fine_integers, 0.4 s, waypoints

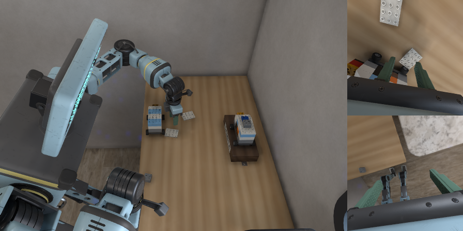R 377 -211 295, 0 0 -100, 0 -100 0, 110. L 451 370 80, -1 -1 -100, 38 -92 0, 46. Base. Camera 502 -498 1066, -4 67 -74, 100 6 0
37713,-21059,29474,31415,-4,8,11000,45066,37026,8007,30765,6118,-126,4588,0,0,0

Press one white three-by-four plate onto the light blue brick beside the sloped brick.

37715,-21079,29456,31418,-4,5,11000,44359,34265,4992,31275,-1680,-116,4589,1,-2,0
